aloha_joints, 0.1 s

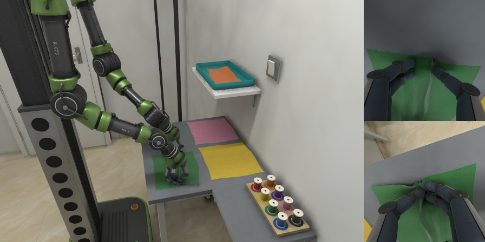R joints 3 -13 74 -14 -22 -160, 387 -248 16, 0 0 -100, -98 20 0, 0, tips 0 -8 143, 12 8 145, -12 8 145. L joints -47 8 51 -47 -40 -101, 401 -51 17, 0 0 -100, 100 -1 0, 32, tips 0 24 145, 12 -26 146, -12 -24 146. Torso joints 845. Base. Camera 263 -1042 777, 17 85 -50, 98 -21 -3
[-0.827, 0.147, 0.894, -0.818, -0.701, -1.770, 0.25, 0.000, 0.024, 0.145, 0.012, -0.026, 0.146, -0.012, -0.024, 0.146, 0.052, -0.218, 1.290, -0.251, -0.391, -2.797, 0.00, 0.000, -0.008, 0.143, 0.012, 0.008, 0.145, -0.012, 0.008, 0.145, 0.845, 0.000, 0.000, 0.000]

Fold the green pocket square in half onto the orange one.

[-0.831, 0.147, 0.889, -0.826, -0.699, -1.759, 0.27, 0.000, 0.026, 0.145, 0.012, -0.025, 0.147, -0.012, -0.025, 0.146, 0.053, -0.216, 1.285, -0.249, -0.389, -2.799, 0.00, 0.000, -0.003, 0.141, 0.012, 0.004, 0.144, -0.012, 0.004, 0.144, 0.845, 0.000, 0.000, 0.000]
